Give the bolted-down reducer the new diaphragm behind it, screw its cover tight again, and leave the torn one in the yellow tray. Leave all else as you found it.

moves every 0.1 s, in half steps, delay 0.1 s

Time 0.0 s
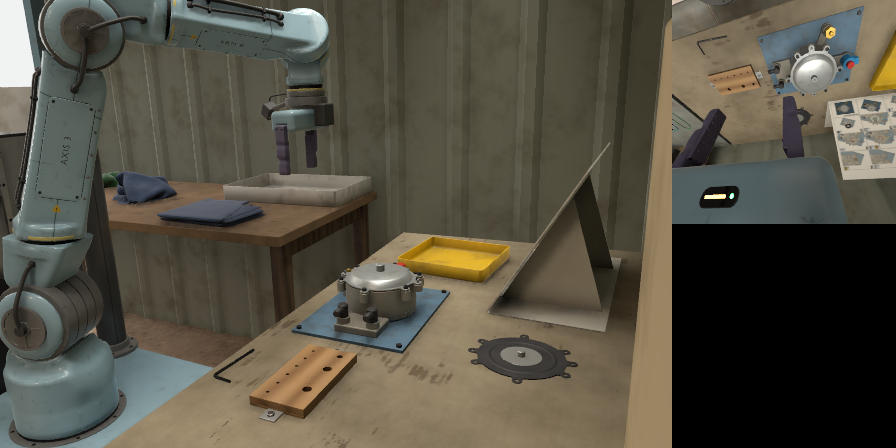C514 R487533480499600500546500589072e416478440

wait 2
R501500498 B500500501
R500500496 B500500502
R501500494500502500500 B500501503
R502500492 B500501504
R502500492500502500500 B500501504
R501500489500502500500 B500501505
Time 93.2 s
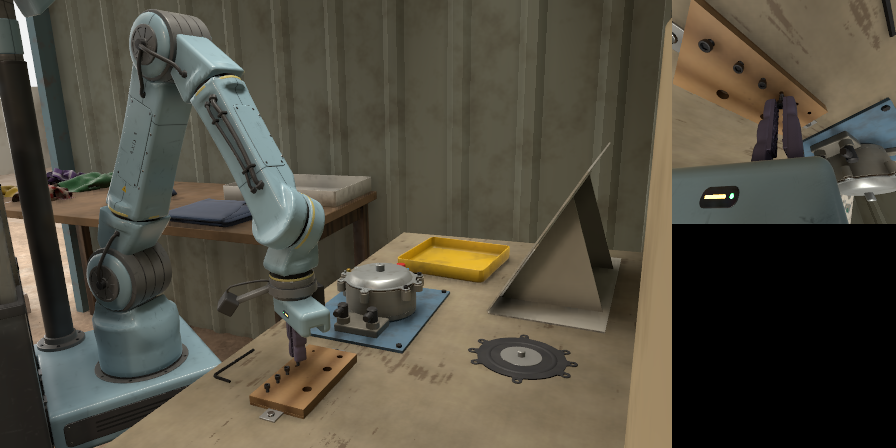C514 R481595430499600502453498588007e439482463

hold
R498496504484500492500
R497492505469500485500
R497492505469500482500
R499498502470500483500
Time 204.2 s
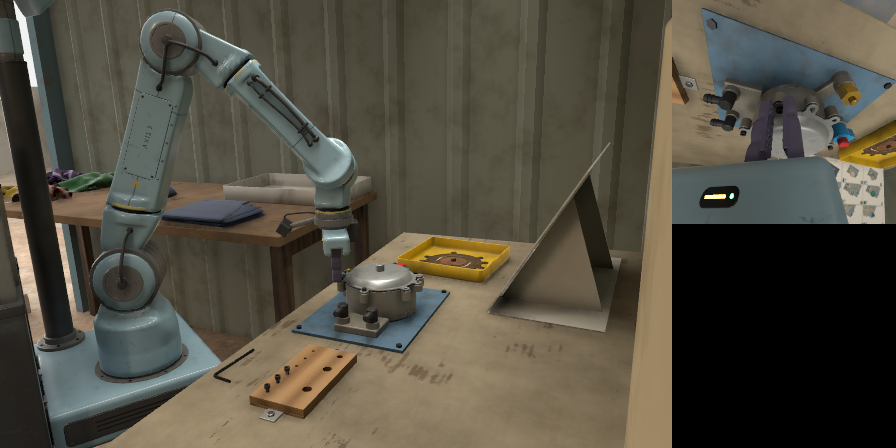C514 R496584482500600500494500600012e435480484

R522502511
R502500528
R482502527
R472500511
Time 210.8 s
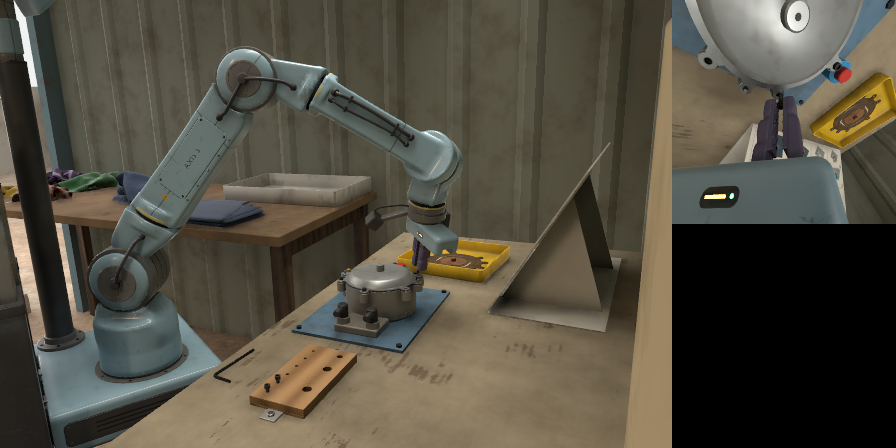C514 R533581484490597524462474589007e465495479

R504506497
R502504496
hold
R501504498496500498500
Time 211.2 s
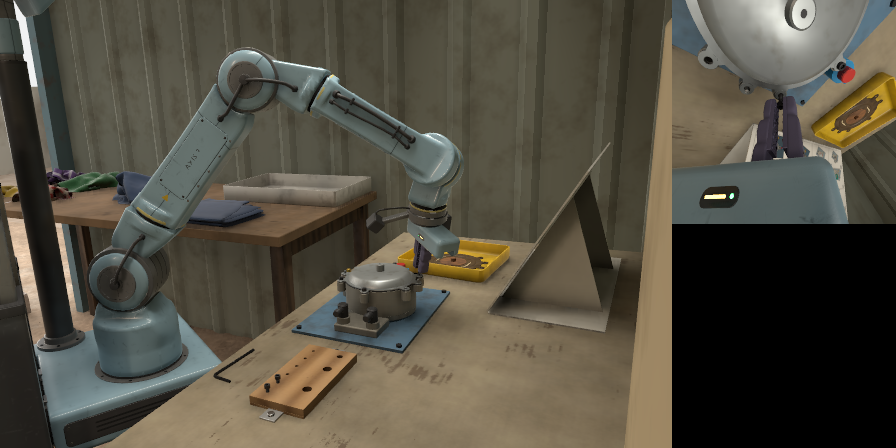C514 R533581484490597524462474589007e465496478

R500504500487500494500
R499504502478500491500
R498504504474500490500
R496504503476500490500
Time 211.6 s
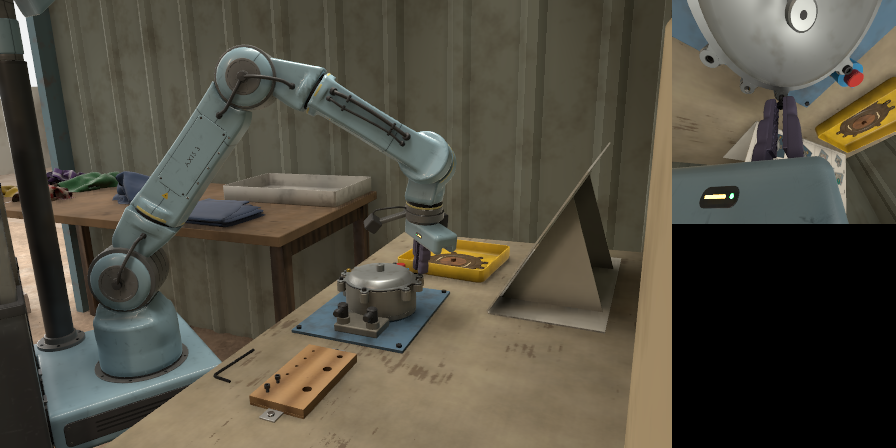C514 R533582484495599512461487591007e464494482

R496502503482500491500
R496504503489500495500
R499506502
R499508502499500502500
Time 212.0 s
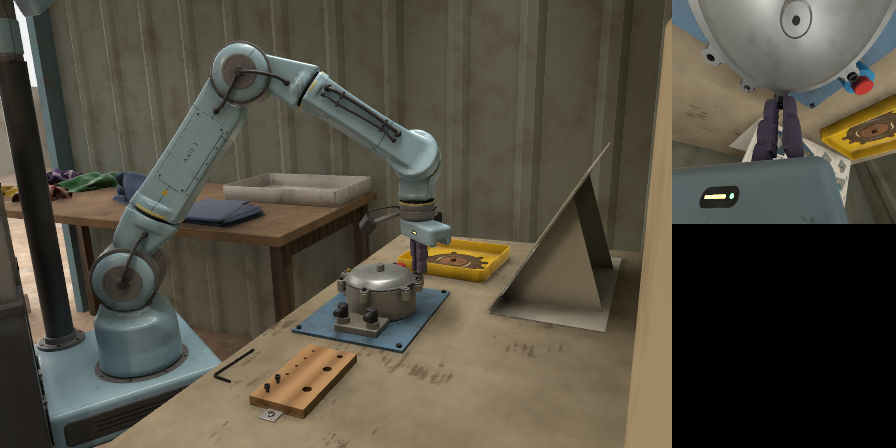C514 R533583484501600500461500592007e461493487

R499506502
R499504502
hold
hold
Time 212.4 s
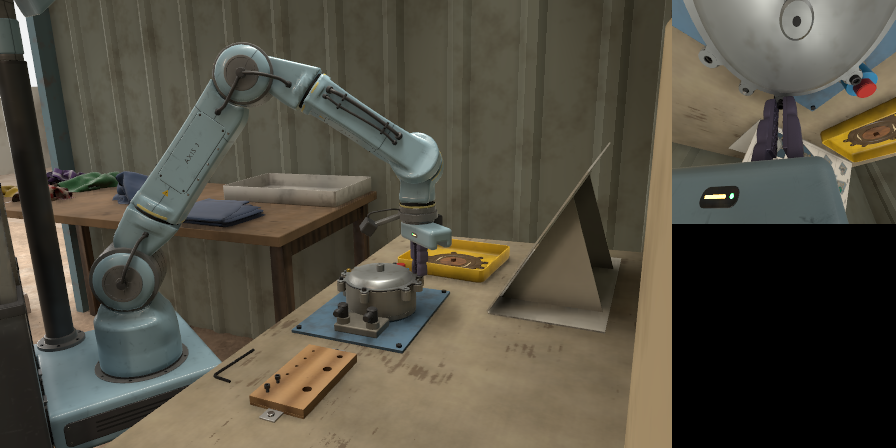C514 R533584484500600500461500592007e462493487

R499502502500540500500
R501502503500572500510
R500502504502554501505
hold
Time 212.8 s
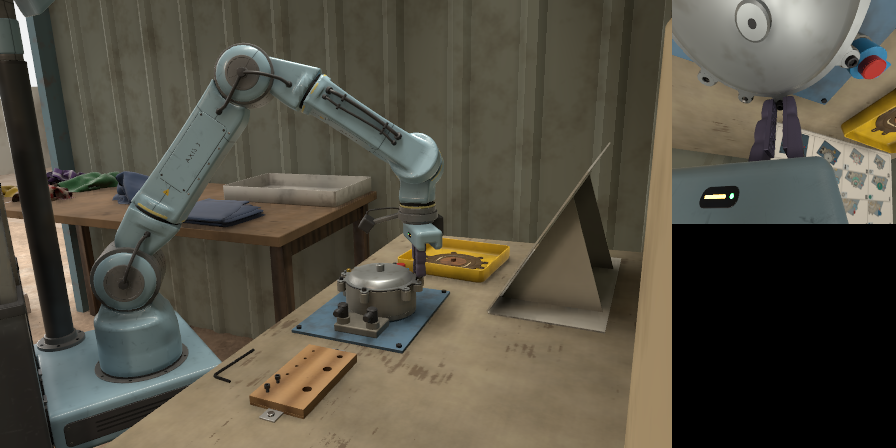C514 R533584485500600500492500600013e462493490

R496498500
R492498498
R492500489
R499500479
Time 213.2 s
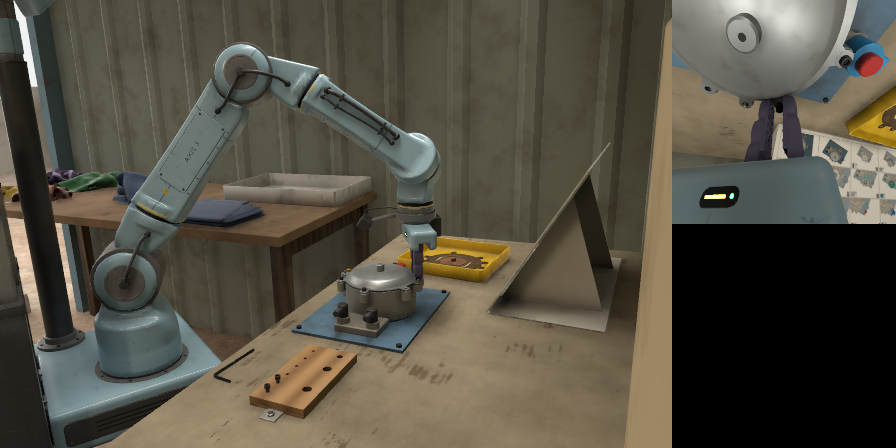C514 R532584484500600501495499600012e461493490

R513500482
R526500488
R521500512
R503500535
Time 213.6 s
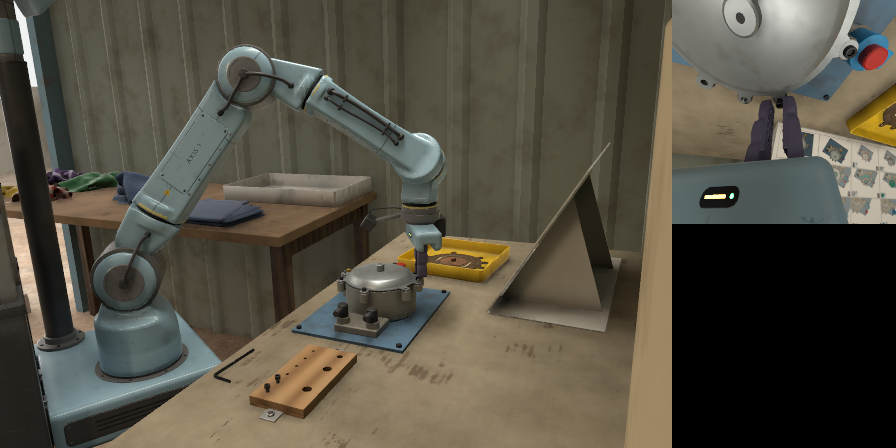C514 R535584485500600501494499600012e463494490

R481500535
R472500515
R481500489
R499500470
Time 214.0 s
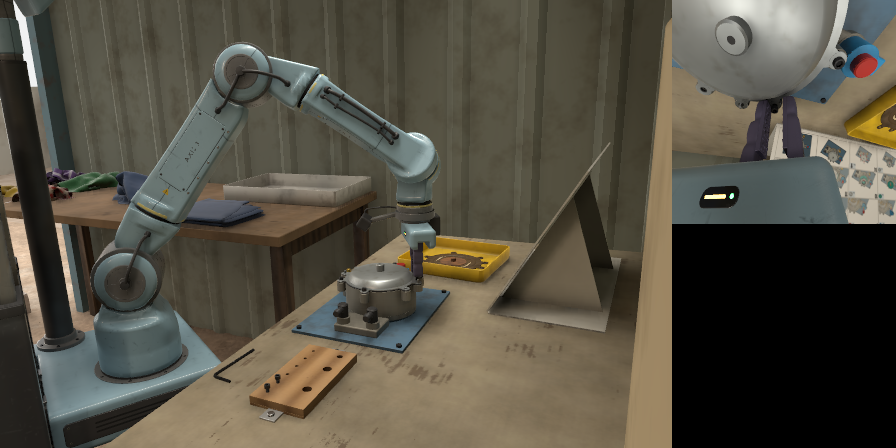C514 R532584486501600499495501600014e461493491

R516502472
R526502488
R521500512
R503500535
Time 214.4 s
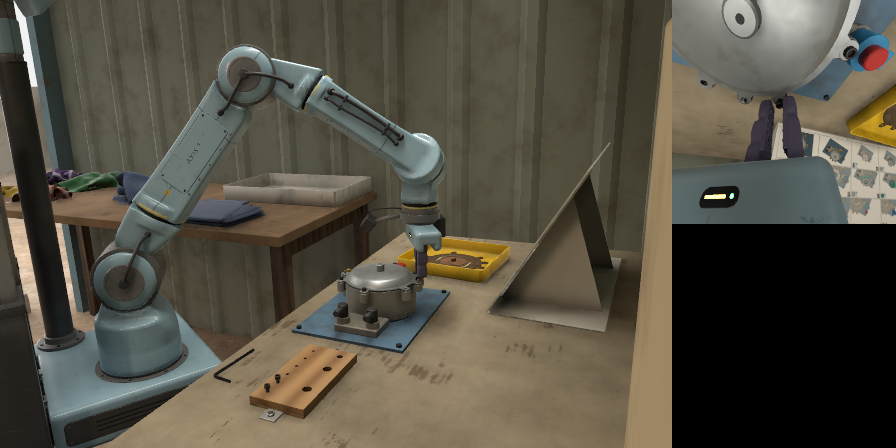C514 R535584485500600501494499600012e463494490

R482500536
R472500515
R481500489
R497500470
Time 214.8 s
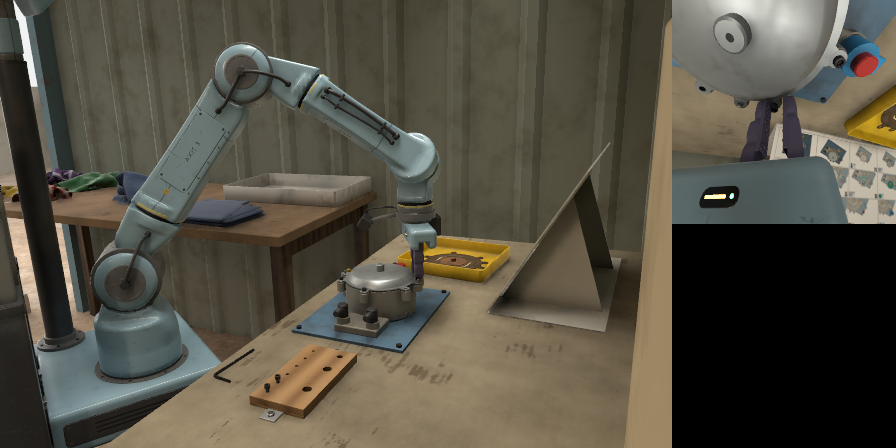C514 R532584486501600500495500600013e461493491

R516502472
R526502488
R520500514
R500500536
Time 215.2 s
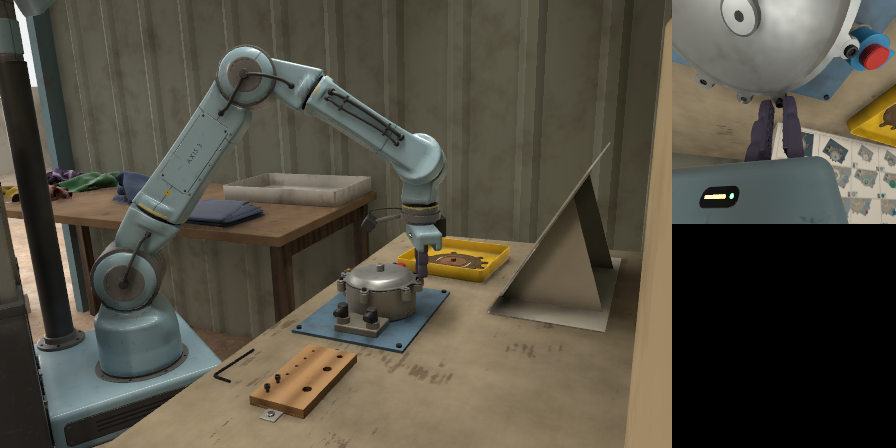C514 R535584485500600501494499600012e463494490

R481500535
R472502515
R481500489
R497500470
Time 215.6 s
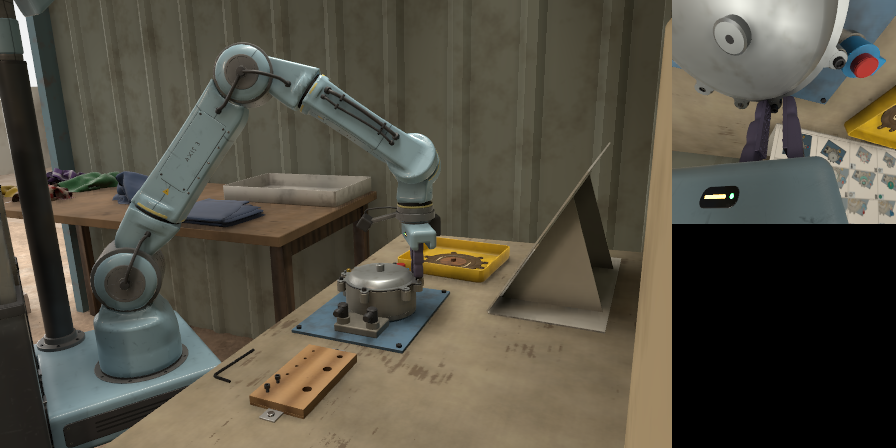C514 R532584486501600499495501600015e461493491

R516500472
R526502488
R521502512
R502500537
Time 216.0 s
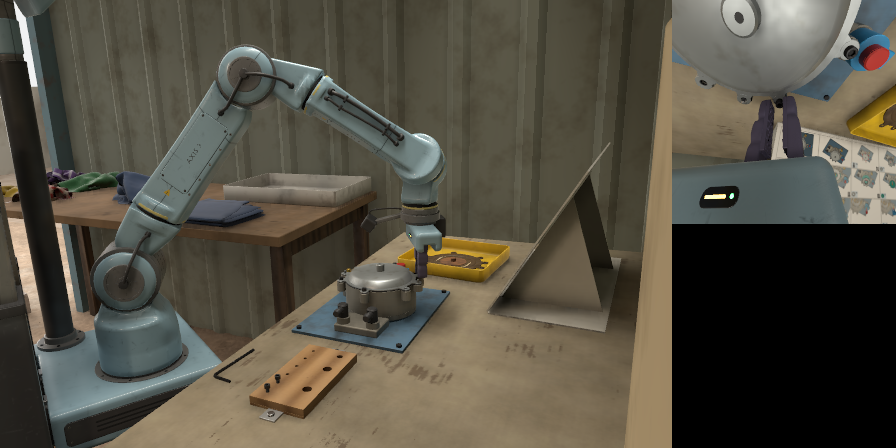C514 R535585485500600501494499600012e463494490

R482500536
R472500515
R479500488502500501500
R497500470
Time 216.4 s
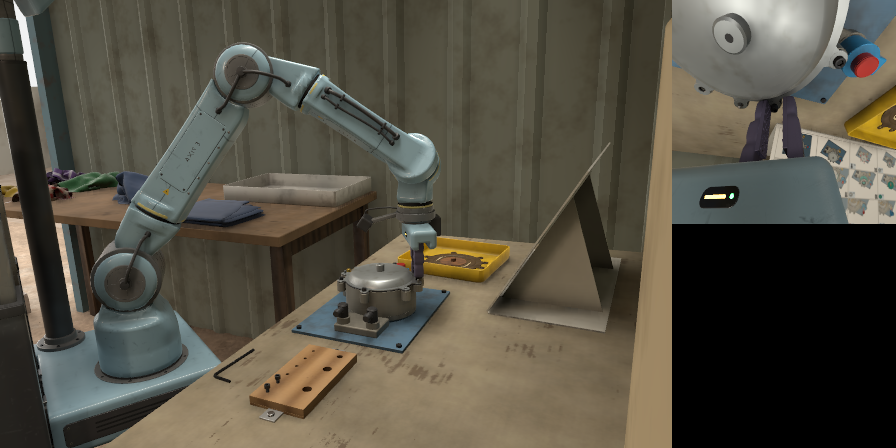C514 R532584486501600499495501600013e461493491

R516502472
R526502488
R520500514
R502500537
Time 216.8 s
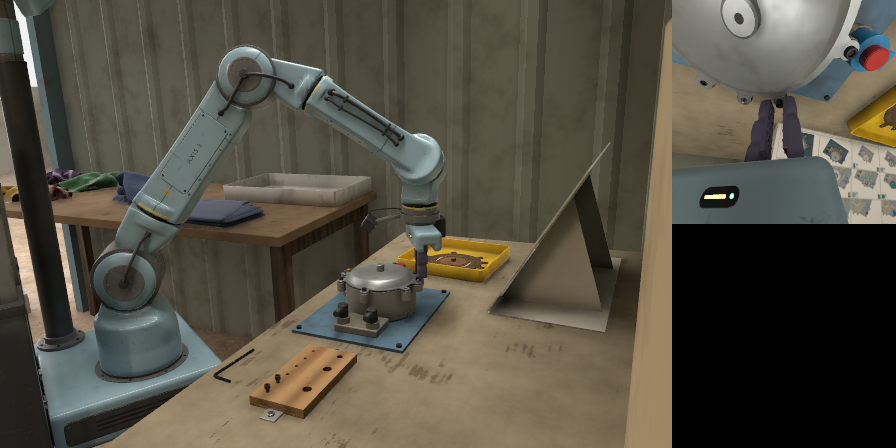C514 R535585485500600501495499600012e463494490

R481502535
R472502517
R482500500
R494500490
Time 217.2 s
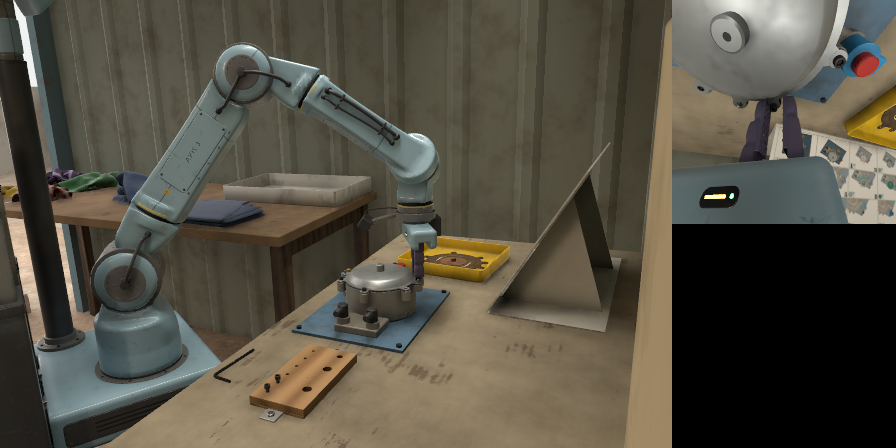C514 R532584486501600499495501600015e461493492

R499502493
hold
hold
R500502487
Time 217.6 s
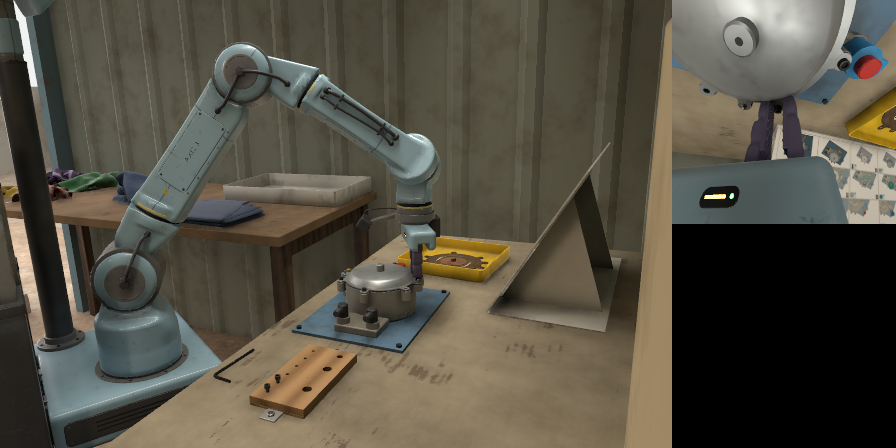C514 R532585485500600500495500600012e461493491

R501502476
R514502480
R524502487
R521502512
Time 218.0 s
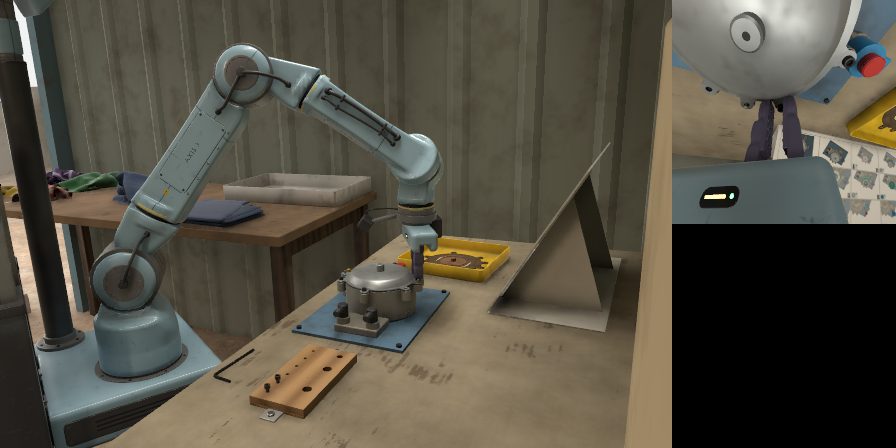C514 R533585485499600501494499600012e462494490

R506502534
R483502534
R472502515
R481500489
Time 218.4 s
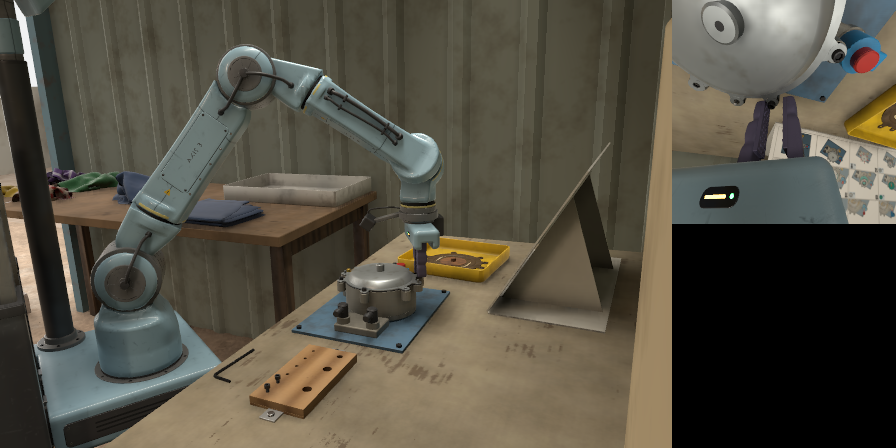C514 R532584486501600499495501600015e461493491

R497502470
R516502472
R526502488
R521502512
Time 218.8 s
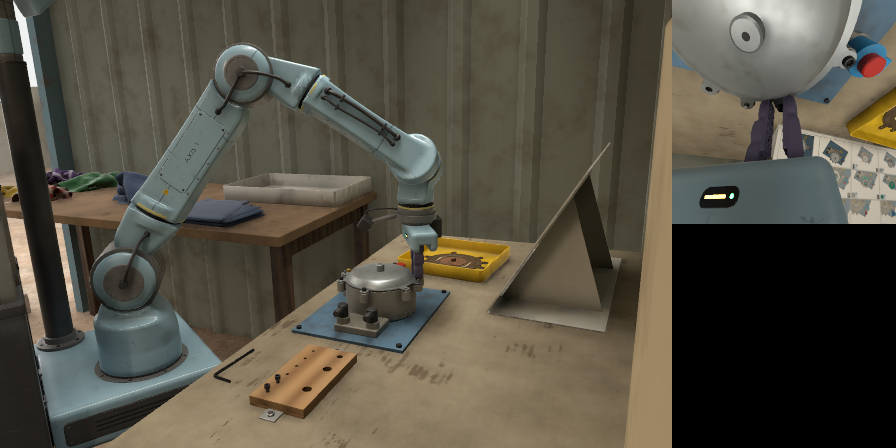C514 R533585485500600501494499600012e462493490

R503500535
R482502536
R472502515
R481500489
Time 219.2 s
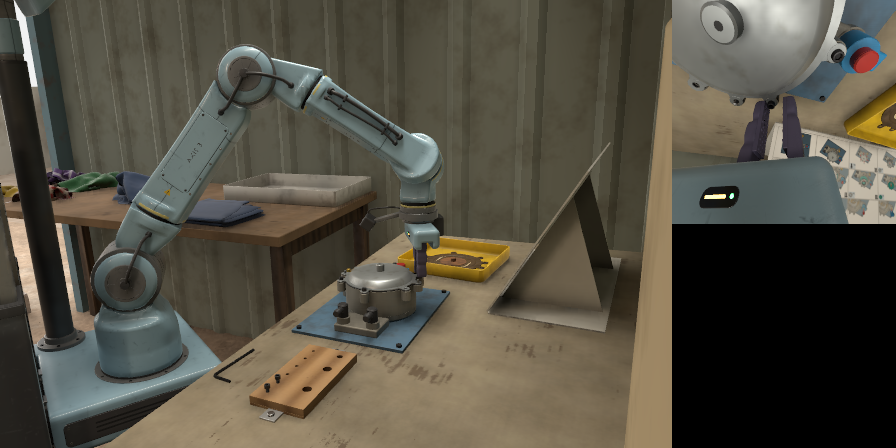C514 R532585486501600499495501600015e461493491

R495502469
R514502471
R526502488
R522502513
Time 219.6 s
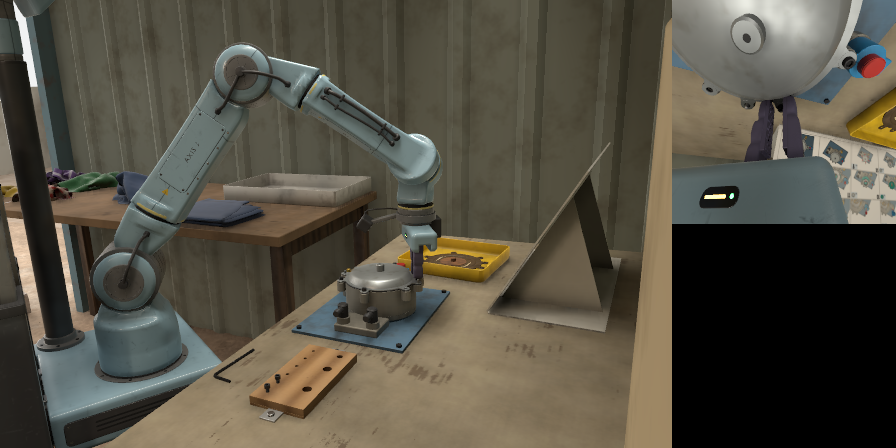C514 R533585485500600501494499600012e462493490

R503500535
R483502534
R472502515
R480500490
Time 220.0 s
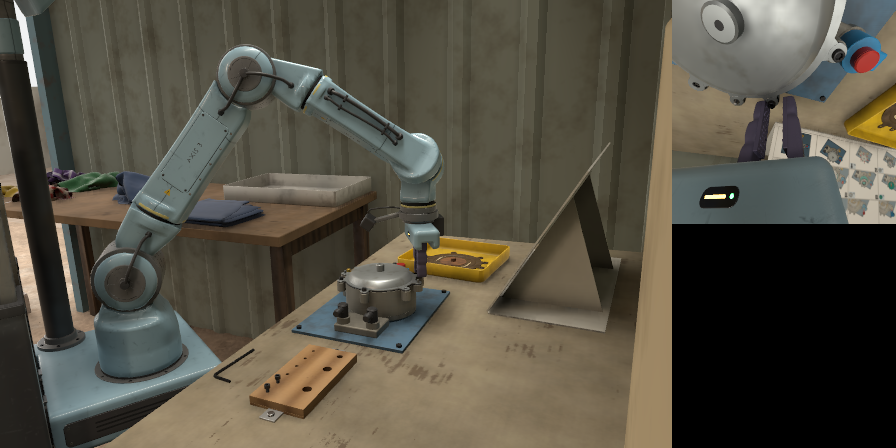C514 R533585486501600499495501600015e461493491

R493500468
R514502471
R526502488
R521502512
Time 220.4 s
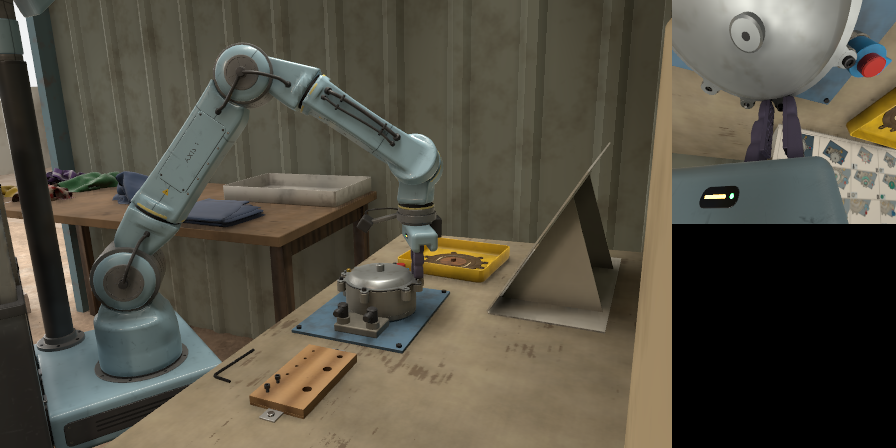C514 R534585485500600501494499600012e463494490

R503500535
R482502536
R474500516
R482496500
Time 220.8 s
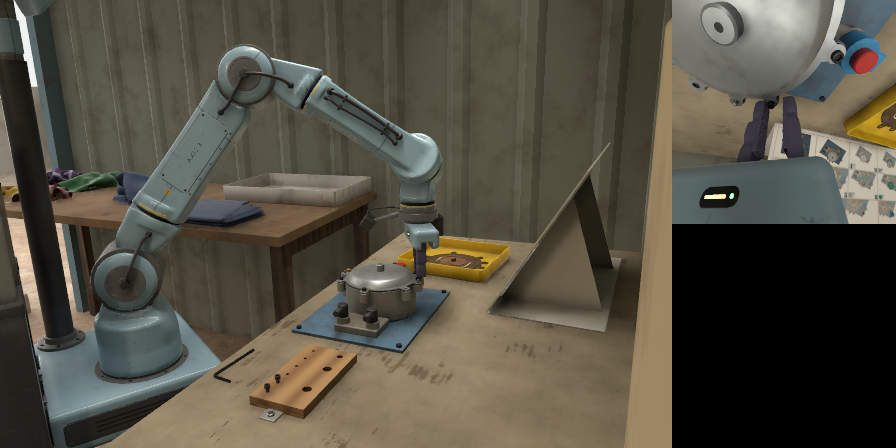C514 R532585486501600499495501600016e461493491

R495492491
R503492490
hold
hold
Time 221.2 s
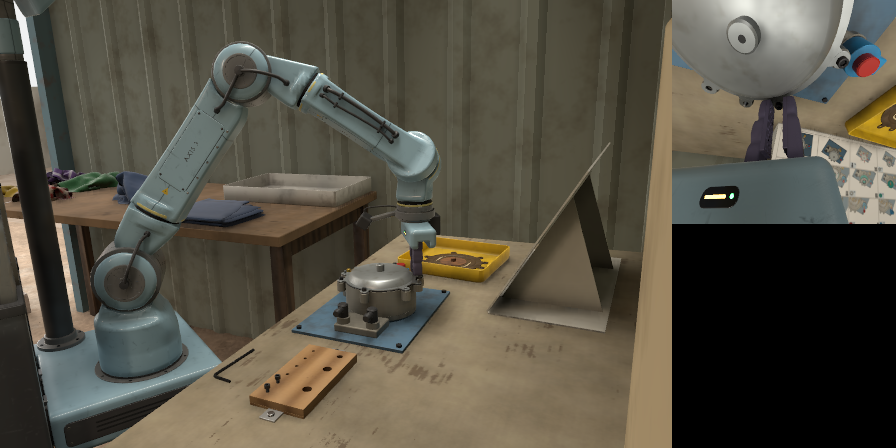C514 R532583485500600500495500600012e461493490

hold
R495478493500504500503
R484460479500512500500
R458470449500526500500
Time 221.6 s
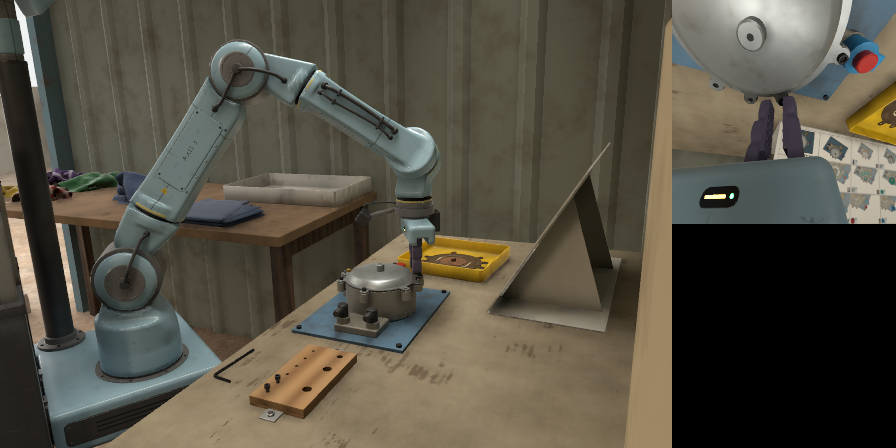C514 R531580484500600500497500600014e460492490

R437492420500540500500
R423504407500548500500
R421508406500550500500
R421516406500550500500
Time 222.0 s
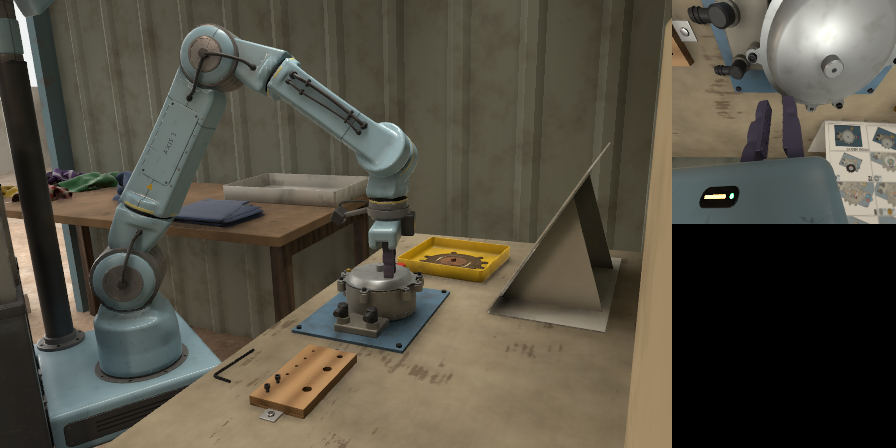C514 R517579467500600500528500596015e450486485

R423522407500550500500
R424528405499550502500
R425528408499548502500
R423528407500548500500
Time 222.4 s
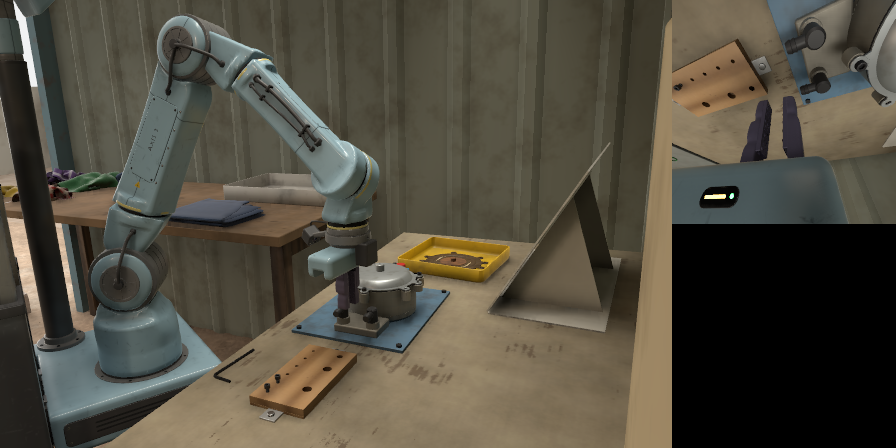C514 R498584444500600500565500576015e443482478

R423526407500550500500
R427526409500548500500
R430528415500544500500
R448530439499532502500
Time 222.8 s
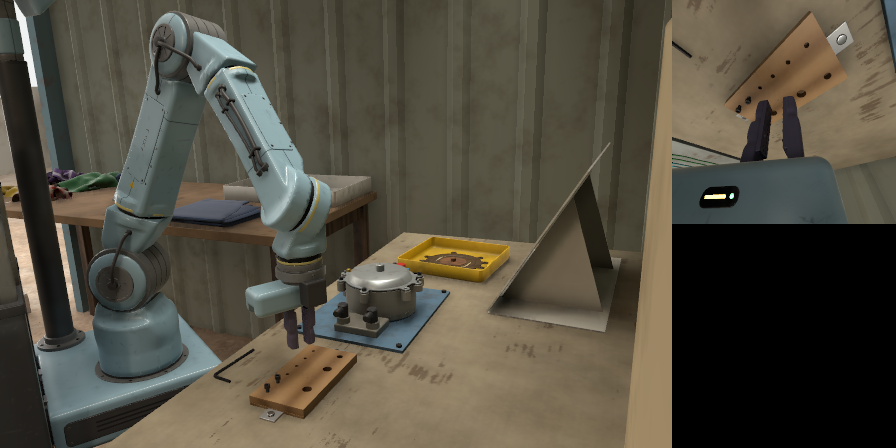C514 R483590426501600500586499551015e443483472

R468530465499520502500
R488518483
hold
R502502501500500500500
